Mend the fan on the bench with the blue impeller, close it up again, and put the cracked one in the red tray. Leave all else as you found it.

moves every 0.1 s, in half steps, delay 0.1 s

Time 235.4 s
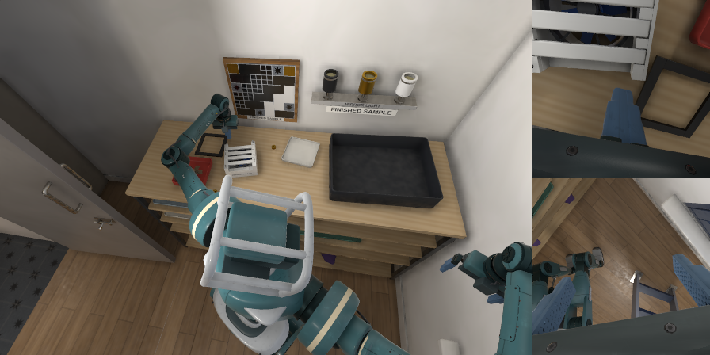C556 R619694288500600501575500433110e583654223 L438734465500600500400500508000e396694404

L478494521500504500531
L458498538500508500500
L443510552500510500500
L443540552500510500500
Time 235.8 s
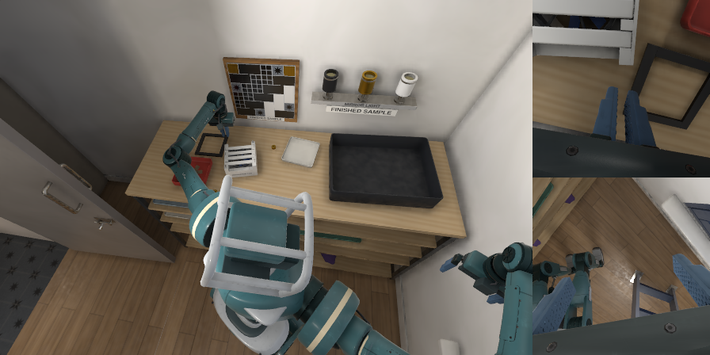C556 R619694288500600501575500433110e583654223 L432734471500600500401500512015e398694405

L455570542500508500500
L474580524
L488570510502502500500
L498542502
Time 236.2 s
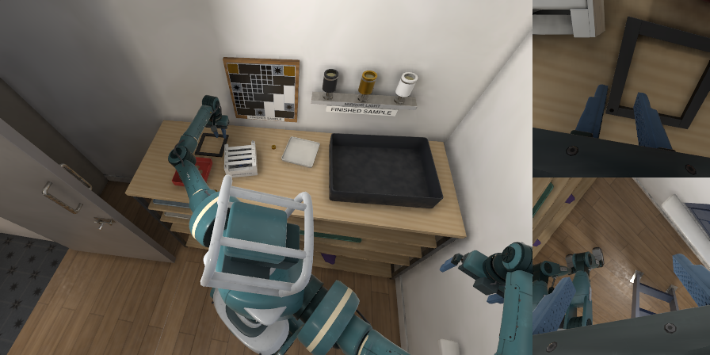C556 R619694288500600501575500433110e583654223 L424747479500600499401500517031e401697407

L498516500
hold
hold
L500520500
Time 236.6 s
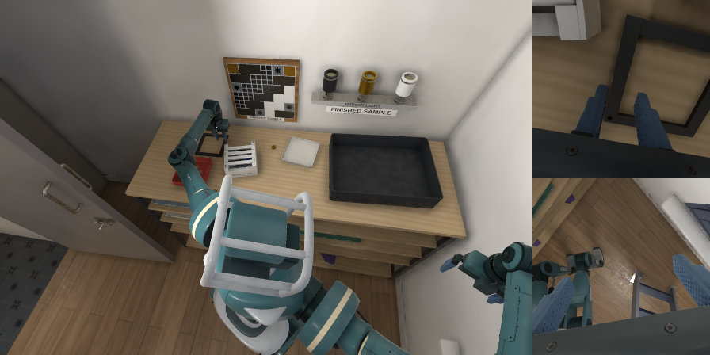C556 R619694288500600501575500433110e583654223 L424751478500600500401500517031e401699407

L500538498
L502540488
L501526478500500502500
L499524480
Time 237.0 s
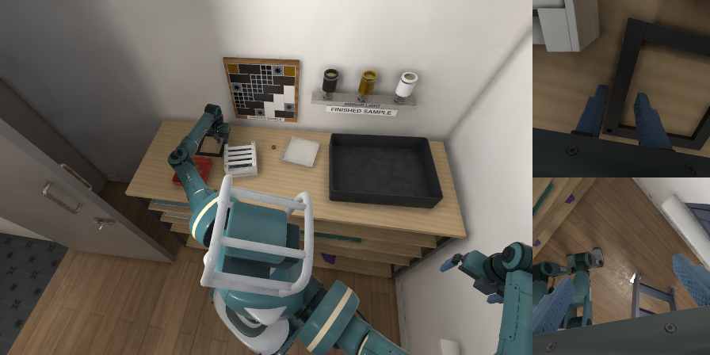C556 R619694288500600501575500433110e583654223 L424757477500600500401500517031e400700406

L500526490
L500522498
L500512500500500500469
hold
